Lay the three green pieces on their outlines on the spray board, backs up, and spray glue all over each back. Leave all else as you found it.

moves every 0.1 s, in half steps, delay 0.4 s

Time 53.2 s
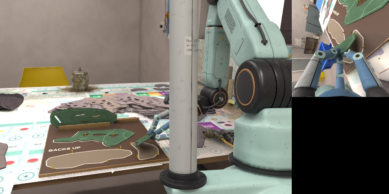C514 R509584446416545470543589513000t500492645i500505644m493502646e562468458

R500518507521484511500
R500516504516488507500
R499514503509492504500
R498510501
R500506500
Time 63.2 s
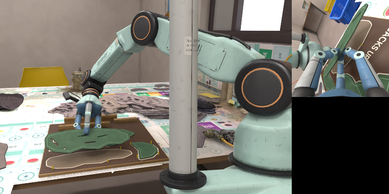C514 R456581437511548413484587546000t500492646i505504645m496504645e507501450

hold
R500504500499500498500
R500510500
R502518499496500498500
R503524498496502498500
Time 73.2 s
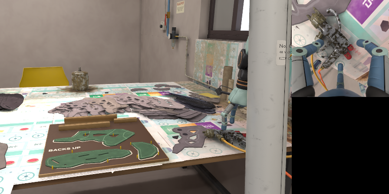C514 R588588478491600503590507542093t500445647i547527647m453527647e594457419

R500514500
R500508500
hold
hold
R500500500t500505500i496498500m504497500
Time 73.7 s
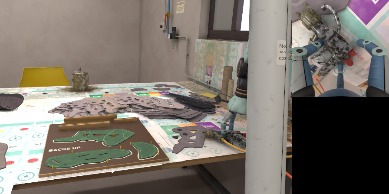C514 R588595478491600503590507542093t500446647i547527647m453527647e593462424

R500498500
Rt500505500i496498500m504497500
Rt500499500i496497500m504498500
Ri496497500m505498500
Ri496497500m504498500
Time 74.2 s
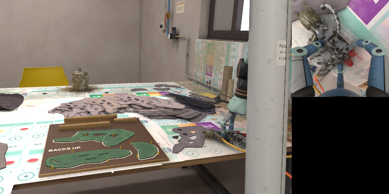C514 R588595478491600503590507542090t500447647i546526647m454526647e593462424

Ri496498500m504498500
Ri495498500m504497500
Ri495498500m504497500
Ri495497500m504497500
Ri495497500m504498500
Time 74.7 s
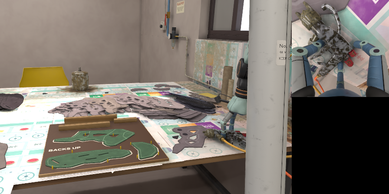C514 R588595478491600503590507542081t500447647i540523647m460523647e593462424

Rt500501500i499499500m501499500
Rt500507500i492495498m508496498
Rt500513499i485491496m514492496
Rt500516498i481489493m518489494
Ri483489494m513490496
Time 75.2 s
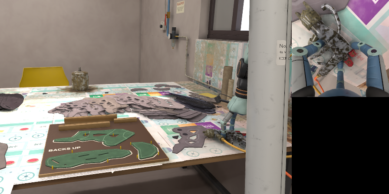C514 R588595478491600503590507542074t500446647i535520647m465520647e594462424

hold
Ri485489495m512490496
R500496500
R500490500
R499480498503500498500
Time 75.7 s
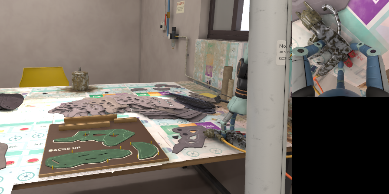C514 R588595478491600503590507542067t500449646i532519646m470519646e593462424

R499470498504500495500
R499456498506498494500
R496444498508496490500
R490444487512496486500
R481452476516494483500t500515498i487488495
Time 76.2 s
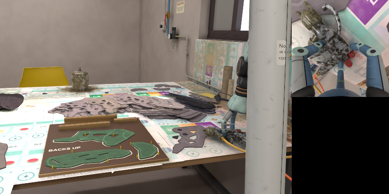C514 R588592478492600505590505543067t500449646i532519646m469519646e593461423

R471460464518492480500
R465468454519492477500
R458472446520492479500
R454476444520492479500i488487495m512490495
R460480449518492480500
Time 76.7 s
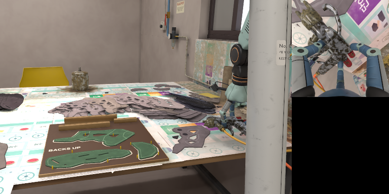C514 R585579475504598517588488546066t500449646i531519646m469518646e590451410

R468484459516494483500
R478488471512496488500t500515498i489489496
R486492481506498491500
R492494491
hold
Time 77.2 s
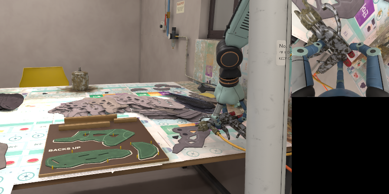C514 R574573462521591537579462548066t500448646i531518645m469517646e585444396

hold
hold
hold
Ri490489497
hold
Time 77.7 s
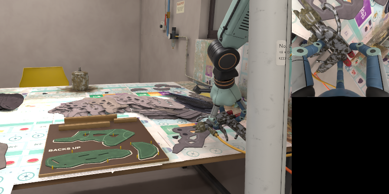C514 R572571458525588541576456548066t500448646i531517645m469517646e584443394

hold
R501496497501502497500t500520497i485487494m515488494
R501492495t500531493i474481487m527481486
R504484491501500495500t500534492i470479484m530480484
R506478487502500492500
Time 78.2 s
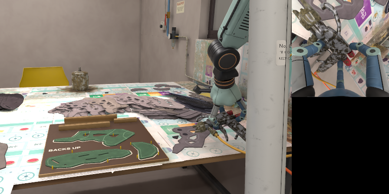C514 R572571458525588541576456548066t500448646i531517646m469517646e584443394

R505478485504500491500i469481483m529483484
R505478485504500491500i468481483m529484484
R505478481502500492500
R506480475502502492500
R504482472502502492500m530486484
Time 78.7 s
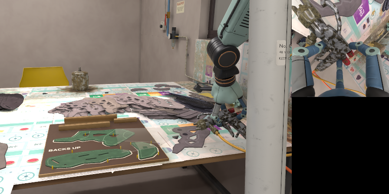C514 R573568456529586543574452547060t500452646i531514645m471513645e584442391

R503482470500500493500
R504482467499500494500
R504482467500502493500
R502484468500502493500
R498484471500502493500
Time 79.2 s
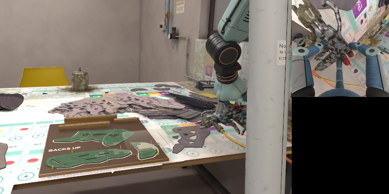C514 R574563450535582545570445545060t500453646i531514645m471513645e586440386

R488486477500500493500i468482484m531487484
R472490484501498495500
R451494492502496499500
R436498499503492501500
R432500504504492500500
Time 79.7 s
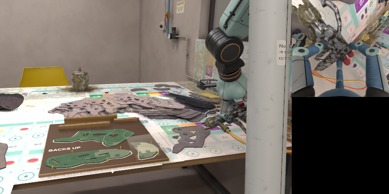C514 R575558442540579546567441545060t500453646i531514645m471513646e589438380

R432500504504492500500
R431498502503492501500
R428498501503492501500
R429500499504492500500
R431502498504492500500m532487483
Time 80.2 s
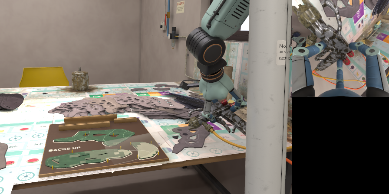C514 R559558441537577551563438547060t500453646i531515645m471514646e584439383

R431504495504492502500
R429504491504492502500
R431504490504492500500
R430504489504492500500i467482483
R430504489504492502500
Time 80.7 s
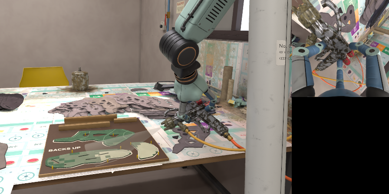C514 R540559441532575557560437550060t500453646i531515646m471514646e573443387

R431504490504492502500
R431504490505492501500
R431506490505492501500
R436504494503494501500
R444502504503496501500i466483483m531487483
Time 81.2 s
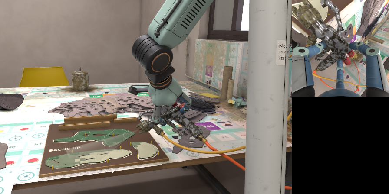C514 R520560438526573563556436552060t500453646i531515646m472515646e561447388

R458502519
R474500530501500502500
R497496534498502501500
R522494529498504501500
R545492520497506499500
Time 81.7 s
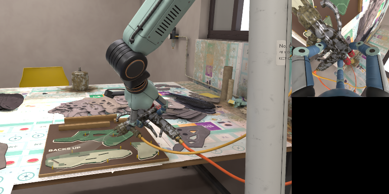C514 R503562438521571568553434553060t500454646i532516646m472516646e550453388

R563490511496510498500
R570488507495510499500i465483482
R570490507495510499500
R570490507496510498500
R570490507496510498500
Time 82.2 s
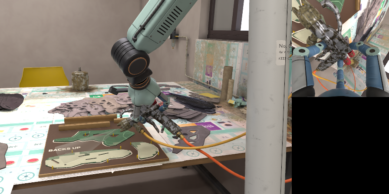C514 R508561446523572566554434553060t500454646i532516646m472516646e552453391

R570490507495512499500
R572490508495512499500
R572490508496510498500
R571492506495510496500
R571494506493512497500
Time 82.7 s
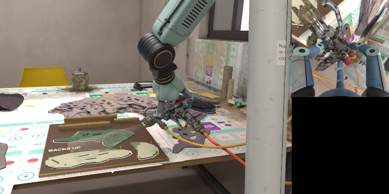C514 R527559448528574561558436551060t500454646i531517646m471516646e563448391

R572496508495512499500t500526492i464482482m532487483
R574498507495512499500
R573496505495512496500
R569496505495512496500
R566496505493510497500
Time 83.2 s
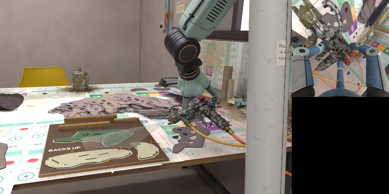C514 R548558451534577554562438549059t500455646i531517646m471515646e575443389

R547496504496508498500t500525493i464481481m533488483
R532496502498506497500
R514496501499504498500
Ri465482482
hold
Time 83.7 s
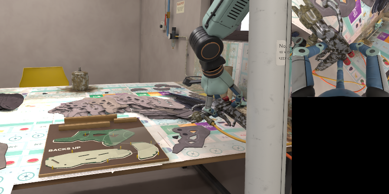C514 R567558453539579547566440546059t500455645i531517646m471516646e583441387

hold
hold
R490498503501500497500
R479498508501498497500i464481482m534489483
R463498516502496499500
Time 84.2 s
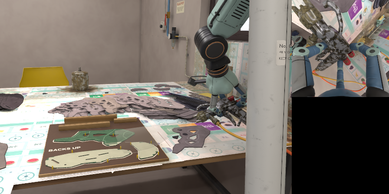C514 R570558453540579546566440545059t500455645i531518646m471516646e585440386

R448498522503494501500
R438498526503494501500
R435498528503492501500
R438498528503492498500t500524494m534489483
R437498527503492498500
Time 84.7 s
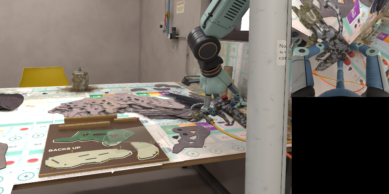C514 R564558456540578548565439546059t500455645i531518646m471516646e582441388

R435498528503492501500
R437500527503492501500
R441500526504494500500
R444500527504494500500
R444500527503494501500
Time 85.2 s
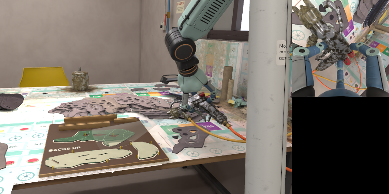C514 R546558463536577553562438548059t500455645i531518646m471516646e573446394

R446500526503494501500i464481481m535490482
R445500524503494501500
R444500523503492501500
R443502518504492500500t500523494i465482482
R441502510504494500500
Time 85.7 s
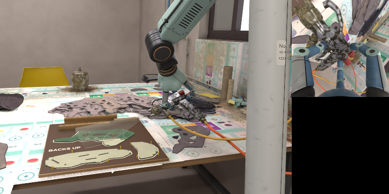C514 R530559471532575557560437550059t500455645i531518646m471516646e564451399

R438502502503494501500
R440504497504492502500
R440504497505492501500
R440504497504492500500
R442504498503492501500
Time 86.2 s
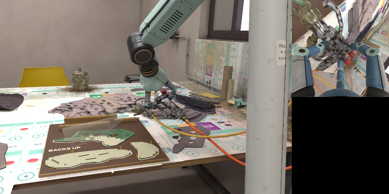C514 R514560476528574562557436551060t500455645i531518646m471517646e555457403

R452502501503494501500
R474500511
R495496522501500502500
R519494531499502503500
R534494538498504501500m534490483
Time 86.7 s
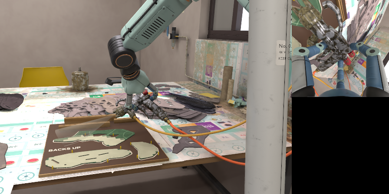C514 R498561476523572566554434553060t500455645i531518646m472517646e546463403

R540492539497506499500
R542492538497506499500t501522495i463482481
R545492529497506499500
R551492518497506499500
R553492510497506499500
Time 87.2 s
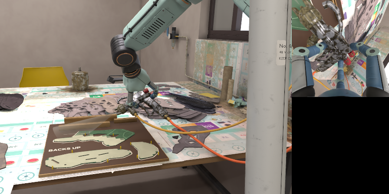C514 R501561483524572565555435552060t500455645i531518646m472517646e547465406

R556494504496506498500
R557494501496508498500
R557494501496508498500
R558494502496508498500
R558494502496508498500
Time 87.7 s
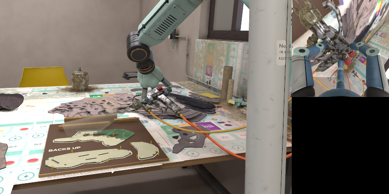C514 R514560489528575561558437551060t500455646i531518646m472517646e553463408

R557494501496506498500
R557494501496508498500
R555494502496508498500
R556494499495508499500
R552498494495506499500t501522495i462482481m535491483
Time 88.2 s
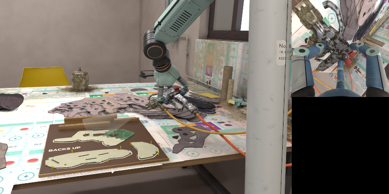C514 R530559490533576556561438549060t500455646i531518646m471517646e560458408

R550502486496504500500
R545506478497504502500
R539510472496504505500
R535516469496504505500
R526518470496502505500
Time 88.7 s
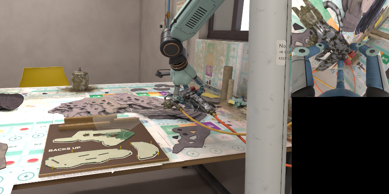C514 R546559490536578551564440547060t500455646i531518646m471517646e567454407

R509522473494500509500
R490526480493500511500
R476528484493498511500
R471530487492498510500t501521495i464482481m535492482
R478522490494498509500
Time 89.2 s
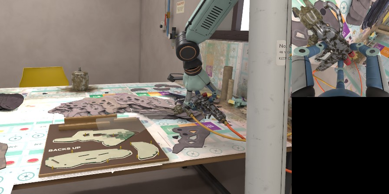C514 R555563482532582548569445547060t500455646i531519646m471517646e573451404

R486512492
R492504495497500502500t501521495i464483482
hold
hold
hold
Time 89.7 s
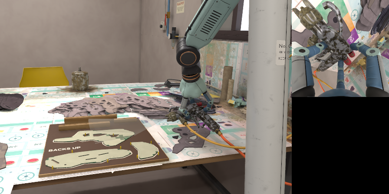C514 R549571479524587544573455551061t500455646i531519646m471518646e572452406

Rt501516497i470487488m530494487
Rt501513498i474489491m525495490
Rt501511498i477491492m522495491
Rt501510498i479492493m520494492
Rt501510498i481492494m519494493
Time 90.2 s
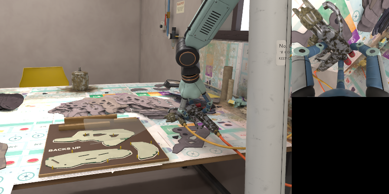C514 R548572479523587543573456551061t500455646i531519646m471518646e572452406

Rt501510499i483492495m518494494
Rt501510499i484493495m517494494
R502498499t501509499m516494494
R509498499497502502500t501509499i483492495m515494495
R520500498493502504500t501509499
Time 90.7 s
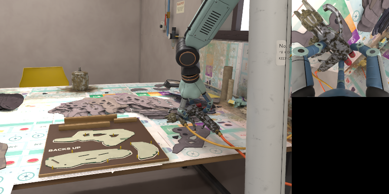C514 R548572479523588543574456551065t500452646i530520646m470521646e572452406

R536502497489504509500t501509499i483491494
R550506498486508511500
R567506499482510516500t501510499i484491495m515495495
R579508499479512520500t501510499i486492496
R582508500477512521500
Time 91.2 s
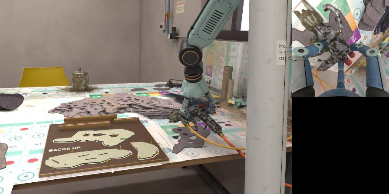C514 R551572478521589539575459552065t500451646i530520646m469520646e573452406

R583508499477512521500
R581510498477512521500t501510499i484491495
R576512498479512520500t501510499
R566518500483510518500t501510499i485492496
R548524499485506514500t501510499i486492496
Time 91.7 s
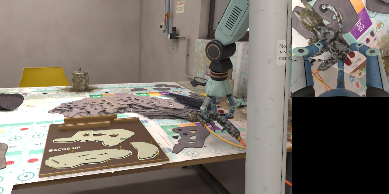C514 R571575478508598521585483549065t500451646i530520646m469520646e583450408

R532534499489504509500
R518540499i485492495m513493495
R506540499498502501500
R502536499
R502530499
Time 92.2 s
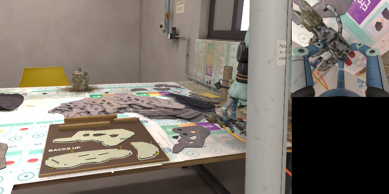C514 R588581477493600504590505543065t500451646i531520647m470521646e593454414

R501524497
R500516500
R500512500t501511499i484492495m511493498
R500508500
R500506500
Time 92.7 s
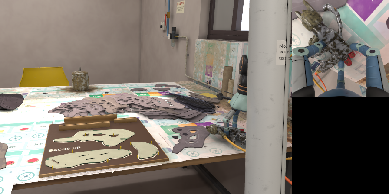C514 R590592477492600503591506542065t500451646i531519647m470520645e594459421

hold
hold
R500504500t501509499i488495497m508495499
R502504499t500503500i496498499m503498500
R503502501t500499500i501501500m499501500
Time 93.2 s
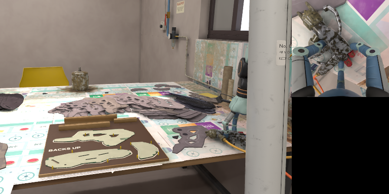C514 R590594477493600503591505542065t500450647i531519647m470520644e594461423

R505502501t500497500i503502500m497502500
R507500503t500496500i504503500m496503501
R505496501t500493500i513508500m487508502
R504488502t500494500i511507500m484508502
R503480501i508504500m488505501
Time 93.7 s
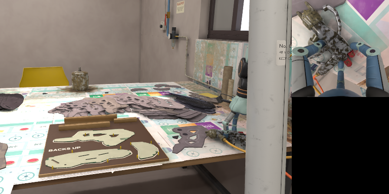C514 R590594477493600503591506542068t500448647i533519647m469519644e594461423

R500466500t500503500m496501500
R500450500t500507500m501499500
R500430500t500507500
R500414500
R499408498i500500499
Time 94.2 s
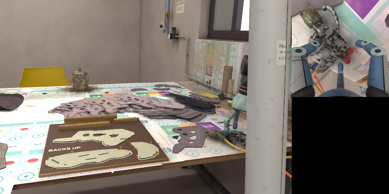C514 R591591477492600503591506542094t500440647i545526647m453527647e595460422

R498410501
R498426501
R500450500
R501476502
R501492502
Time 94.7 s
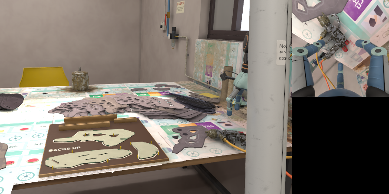C514 R591569477492600504591506542088t500448647i545526647m455526647e595451410

hold
hold
hold
hold
hold
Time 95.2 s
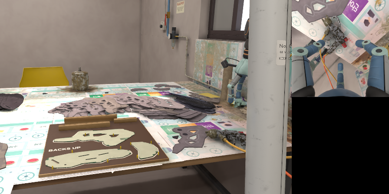C514 R591560478492600503591506542088t500448647i545526646m455526647e595447404

hold
hold
hold
hold
hold
